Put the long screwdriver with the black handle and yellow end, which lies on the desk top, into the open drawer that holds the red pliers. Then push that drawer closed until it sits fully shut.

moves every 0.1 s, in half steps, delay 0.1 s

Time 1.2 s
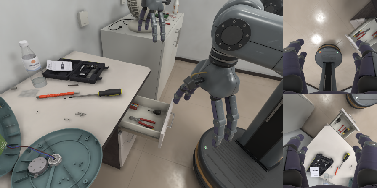C538 R517566468500600500542500409151t522413676i522587676m478587676r478413676e610503518 L549581336500600500458500591151t522588676i522412676m478412676r478588676e635527276

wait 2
R501500502500498500500
R501500504e500518506
R502502506500496500500e496532509
R500504506498492501500e494540510
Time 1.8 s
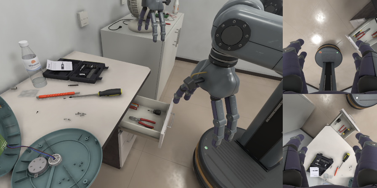C538 R517566468500600500543500410151t522413676i522587676m478587676r478413676e610504519 L549581336500600500458500591151t522588676i522412676m478412676r478588676e635527276

R499504504498490501500e494546510
R499504502500490500500e489552507
R496504499500490500500e485560504
R495504495500488500500e482564501
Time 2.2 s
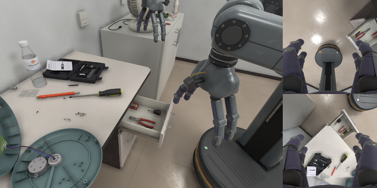C538 R517567469500600499550499413151t522413676i522587676m478587676r478413676e609514521 L549582336500600500458500591151t522588676i522412676m478412676r478588676e635527276

R494504491501486502500e474566496
R492504486502486501500
R491500480502488501500
R490500478501488502500
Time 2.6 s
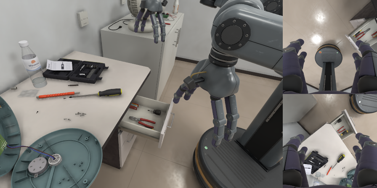C538 R515568466499600499558500419151t522413676i522587676m478587676r478413676e604528520 L549581336500600500458500591151t522588676i522412676m478412676r478588676e635527276

R490496478501488502500
R493494479502490501500
R495494481502492501500
R496494485
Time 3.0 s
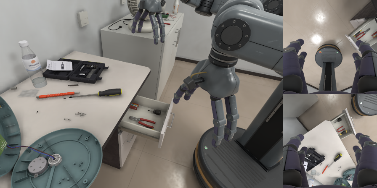C538 R513567462498600500565501424151t522413676i522587676m478587676r478413676e598539516 L549582336500600500458500591151t522588676i522412676m478412676r478588676e635527276

R497496490500498500500
R499498496
hold
hold
R492500484501482502500t500507500i500494500m500494500r500506500e490500492
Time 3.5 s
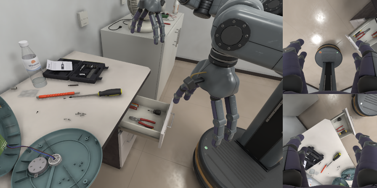C538 R512567460498600500566501425151t522413676i522587676m478587676r478413676e595541514 L549582336500600500458500591151t522588676i522412676m478412676r478588676e635527276

R481504468501462504500t500512500i500488500m500488500r500512500e477500481
R469508452502444506500t500511500i500489500m500489500r500511500e468506473
R463510444502432506500t500509500i500489500m500489500r500511500e462516464
R462512440504428507500t500506500i500489500m500489500r500511500e461512462
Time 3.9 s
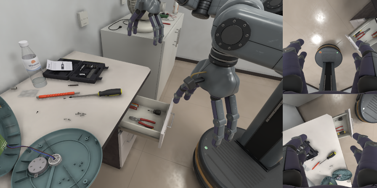C538 R508567454496600500583503444134t522423676i522577676m478577676r478423676e591542510 L549581336500600500458500591151t522588676i522412676m478412676r478588676e635527276

R464516439504426507500t500505500i500489500m500489500r500511500e466510463
R464518439504426509500t500505500i500489500m500489500r500511500
R464520441504426509500t500507500i500489500m500489500r500511500
R465522443506426509500t500508500i500489500m500489500r500511500
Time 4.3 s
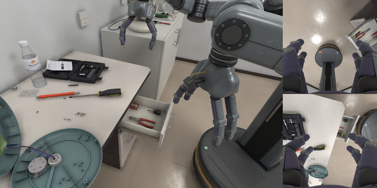C538 R500571441492600499600508497115t522431676i522564676m478564676r478436676e583545502 L549581336500600500458500591151t522588676i522412676m478412676r478588676e635527276

R465526443506426509500t500508500i500489500m500489500r500511500
R467530444509426510500t500508500i500489500m500489500r500511500
R468530446509426510500t500509500i500489500m500489500r500512500
R468534448509426510500t500509500i500488500m500488500r500512500
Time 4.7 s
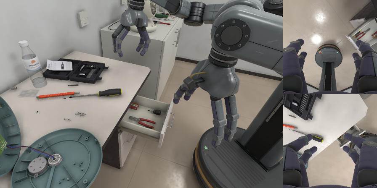C538 R492576428487599498585512551092t522440676i522551676m478551676r478449676e577548493 L549582336500600500458500591151t522588676i522412676m478412676r478588676e635527276

R468536448511426510500t500509500i500495500m500495500r500505500
R469540450511426510500t500510500i500495500m500495500r500505500
R469542450511428510500t500511500
R471544452513428511500t500503500i500492499m500492499r500508499
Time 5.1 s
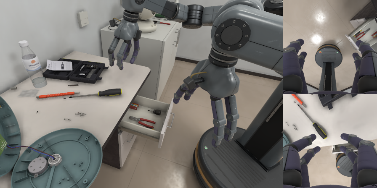C538 R484584417482598497543511589071t522452676i522542676m478542676r478458676e573550486 L549582336500600500458500591151t522588676i522412676m478412676r478588676e635527276

R474544455513430511500t500513497i500478495m500478495r500522495
R478538464513442509500t500504499i500496499m500496499r500504499
R483530473510456506500t500502500i500506501m500506501r500494501
R490516486505476503500
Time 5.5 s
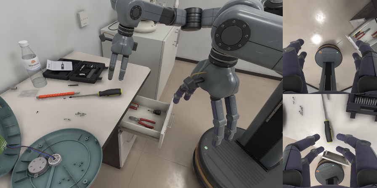C538 R478594407477597497494502600044t522464675i522527674m478527674r478473674e570552480 L549582336500600500458500591151t522588676i522412676m478412676r478588676e635527276

R497504497501492502500
hold
hold
R496518499t500504500i500495500m500495500r500505500
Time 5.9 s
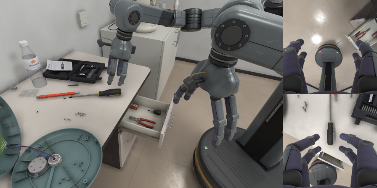C538 R477596406477597496483500599059t522461676i522539676m478539676r478461676e570552478 L549582336500600500458500591151t522588676i522412676m478412676r478588676e635527276

R491540498t500505500
R489560499500502500500t500505500i500495500m500495500r500505500
R487568499t500505500i500495500m500495500r500504500
R492564500t500507498i500489497m500489497r500511497
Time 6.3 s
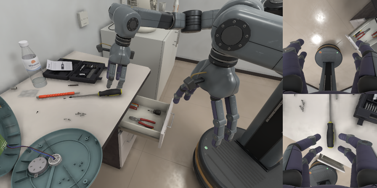C538 R475603405477597496484500599051t522465676i522535676m478535676r478465676e570554477 L549582336500600500458500591151t522588676i522412676m478412676r478588676e635527276

R496552501t500503500i500497500m500497500r500503500
R498536501t500504500i500495500m500495500r500504500
R500522500i500498501m500498501r500502501
R502514499t500504500i500496500m500496500r500504500
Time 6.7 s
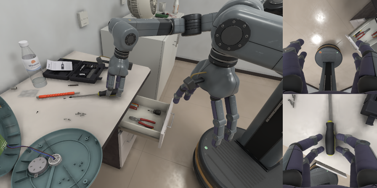C538 R474615405477597496484500599040t522470675i522529675m478529675r478471675e570557476 L549582336500600500458500591151t522588676i522412676m478412676r478588676e635527276

R502508499t500504500i500496500m500496500r500504500
R500502500t500504500i500496500m500496500r500504500
Rt500504500i500496500m500496500r500504500
Rt500504500i500496500m500496500r500504500
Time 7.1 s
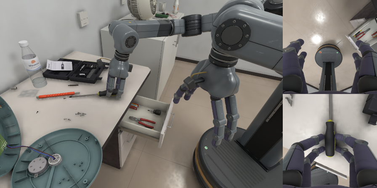C538 R474617405476597496484500599030t522475675i522524676m478525676r478475676e571558476 L549581336500600500458500591151t522588676i522412676m478412676r478588676e635527276

Rt500504500i500499500m500501500r500499500
R502498499t500506498i500490497m500490497r500510497
R508478500t500518492i500472488m500472488r500528488
R519454503500502500500t500528486i500457477m500457478r500542478
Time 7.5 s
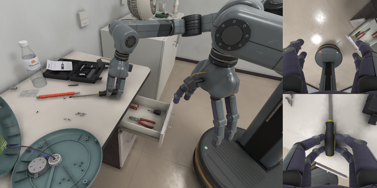C538 R474617405477597496484500599026t522478676i522523676m478524676r478476676e571558476 L549582336500600500458500591151t522588676i522412676m478412676r478588676e635527276

R548438508500512500500t500530484i500456474m500456475r500544475
R575440512499520498500t500529485i500457475r500543476
R594454513499522498500m500457476
R605470514499522496500e534496559
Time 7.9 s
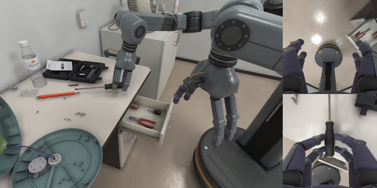C538 R484606407476597498492500600022t522480674i522521675m478521675r478478675e573555484 L549582336500600500458500591151t522588676i522412676m478412676r478588676e635527276

R609484515501520496500
R611490515501518496500
R611494515499516496500
R612498517499516496500
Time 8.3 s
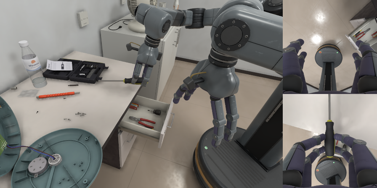C538 R507601410477597501507500600022t522480674i522521675m478521675r478478675e581553496 L549582336500600500458500591151t522588676i522412676m478412676r478588676e635527276

R612502517501516496500
R612504517500516494500
R611506515500516494500
R611508515499516496500
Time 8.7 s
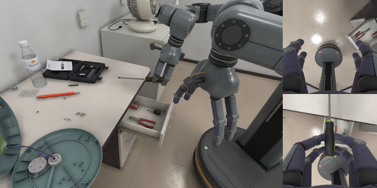C538 R531602414479598503518501598022t522480674i522521675m478521675r478478675e589547507 L549582336500600500458500591151t522588676i522412676m478412676r478588676e635527276

R609510515499516496500
R605512516501514496500
R590510512501512496500
R568508509499510498500
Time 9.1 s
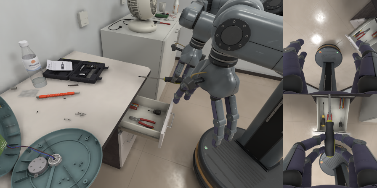C538 R555604417481598506529500596022t522480674i522521675m478521675r478478675e597539515 L549581336500600500458500591151t522588676i522412676m478412676r478588676e635527276

R536504505499506498500
R513502501
R500500500
hold
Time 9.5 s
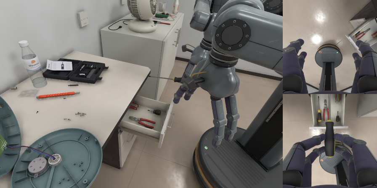C538 R564605418481598506534500594022t522480674i522521675m478521675r478478675e600536518 L549581336500600500458500591151t522588676i522412676m478412676r478588676e635527276

R501502502499500498500
R503520505498500492500
R505544511496500485500
R499570519493500479500
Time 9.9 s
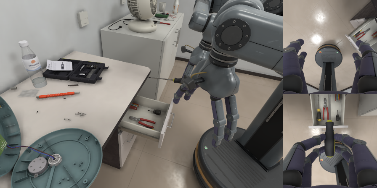C538 R565607419484599506534500594022t522480674i522521675m478521675r478478675e600536518 L549581336500600500458500591151t522588676i522412676m478412676r478588676e635527276

R490588523490500476500
R476592527490500478500
R464592528494500483500
R457590526496500491500
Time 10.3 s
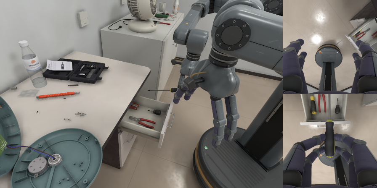C538 R563625423501600500534500594022t522480674i522521675m478521675r478478675e602536519 L549581336500600500458500591151t522588676i522412676m478412676r478588676e635527276

R451586525497500497500
R446582524501500502500
R446580522502500508500
R446580522504500514500
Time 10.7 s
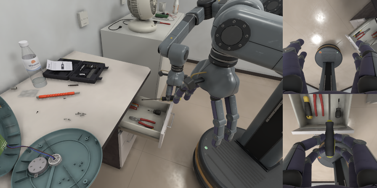C538 R552644429506600498534500594022t522480674i522521675m478521675r478478675e600544516 L549581336500600500458500591151t522588676i522412676m478412676r478588676e635527276

R444580523506500517500
R441576521508500523500
R443574519509500527500
R447566518509500527500
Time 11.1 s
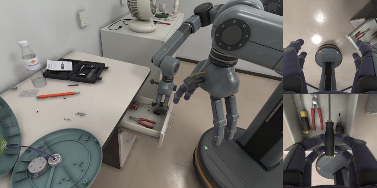C538 R540662434495600502534500594022t522480674i522521675m478521675r478478675e597553513 L549582336500600500458500591151t522588676i522412676m478412676r478588676e635527276

R450560515508500525500
R456552513506500523500e489522482
R464546511506500521500
R468538510505500517500
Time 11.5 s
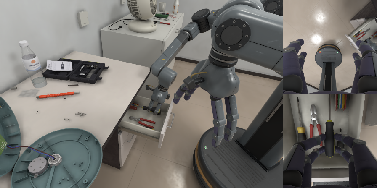C538 R528676438479597508534500594022t522480674i522521675m478521675r478478675e595559509 L549582336500600500458500591151t522588676i522412676m478412676r478588676e635527276

R473536509505500513500
R477532506505500511500
R483530505503500510500
R489526505
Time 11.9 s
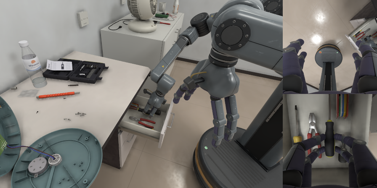C538 R522685440469594512534500594022t522480674i522521675m478521675r478478675e594564505 L549581336500600500458500591151t522588676i522412676m478412676r478588676e635527276

R492522502
R496514501501500502500
hold
hold
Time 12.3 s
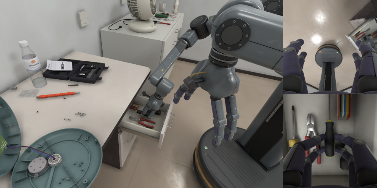C538 R520689441467594512534500594022t522480674i522521675m478521675r478478674e594567504 L549581336500600500458500591151t522588676i522412676m478412676r478588676e635527276

hold
R500504500t500515494i500476490m500477491r500523491
Rt500501500i500499500m500499500r500501500
R500502500t500499500i500501500m500501500r500499500
R500496500t500498500i500503500m500503500r500498500
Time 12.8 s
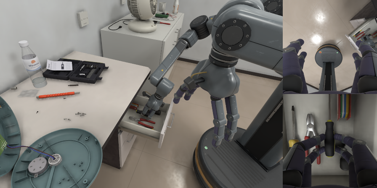C538 R520689441467594512534500594023t523479675i522521675m478521675r478477675e594567503 L549581336500600500458500591151t522588676i522412676m478412676r478588676e635527276

R504476499t500497500i500503500m500503500r500497500
R512452497501500502500t500497500i500503500m500502500
R525428492501500504500m500502500
R537414484501500504500t500498500i500503500m500503500r500498500
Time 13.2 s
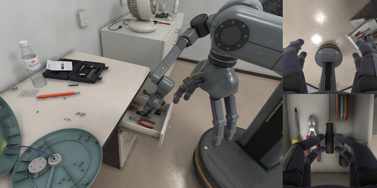C538 R521684441466593512534500594030t523476675i522525676m478525675r478474675e595564506 L548582336500600500458500591151t522588676i522412676m478412676r478588676e635527276

R550412477503500503500t500497500
R561418472503500505500t500497501m500502501r500498501
R571428463503500505500i500502501
R578438457503500505500
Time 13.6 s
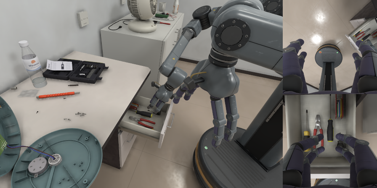C538 R531666436462592513534500594035t523473675i522527676m478528675r478473675e597554512 L549582336500600500458500591151t522588676i522412676m478412676r478588676e635527276

R584454449504502507500i500501500
R587474444504502509500
R588500442504500509500
R586526443504500509500
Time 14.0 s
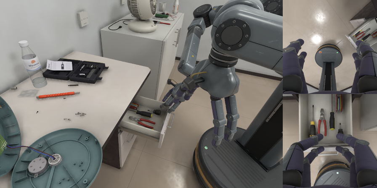C538 R549655426457589515534500594038t523472676i522528676m478528676r478472676e597555512 L549581336500600500458500591151t522588676i522412676m478412676r478588676e635527276

R575554454504500509500
R555572465504500509500e488564455
R532570481502500508500e470528454
R512556491e456498458
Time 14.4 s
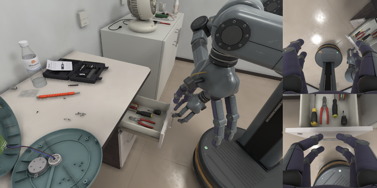C538 R564665416451585518534500594038t523472676i522529676m478528676r478472676e595569503 L549581336500600500458500591151t522588676i522412676m478412676r478588676e635527276

R502534499501500502500e466488472
R501514502e484492488
Re498498499
hold
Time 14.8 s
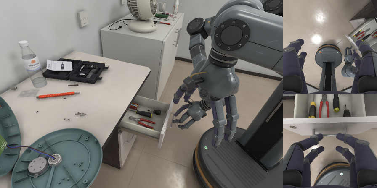C538 R566674415448584518534500594038t523472676i522529676m478528676r478472676e589569497 L549582336500600500458500591151t522588676i522412676m478412676r478588676e635527276

hold
R490498503
R477500508
R468500512
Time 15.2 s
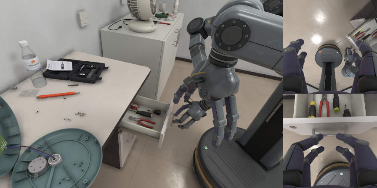C538 R565673415449584518534500594038t523472676i522529676m478528676r478472676e589569497 L549582336500600500458500591151t522588676i522412676m478412676r478588676e635527276

R468500512501500502500
R464500513501500504500
R458500515501500504500
R443500519502500508500t500499500
